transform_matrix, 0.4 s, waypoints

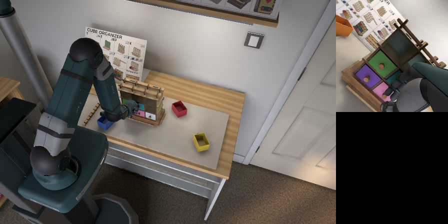R 99 474 111, 7 21 -97, 4 98 22, 13, tips 15 33 124, 21 60 126, 4 61 126. Base. Camera 519 -252 1108, -19 62 -76, 94 33 3
matrix: -0.997 0.041 0.071 0.099 0.055 0.976 0.213 0.474 -0.061 0.216 -0.975 0.111; gripper: 0.013; thumb: 0.015 0.033 0.124; index: 0.021 0.060 0.126; middle: 0.004 0.061 0.126
base: 0.000 0.000 0.000

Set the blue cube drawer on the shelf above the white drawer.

matrix: -0.902 -0.326 0.284 0.085 -0.333 0.943 0.025 0.454 -0.276 -0.072 -0.958 0.125; gripper: 0.018; thumb: 0.015 0.032 0.124; index: 0.021 0.063 0.126; middle: 0.004 0.064 0.126
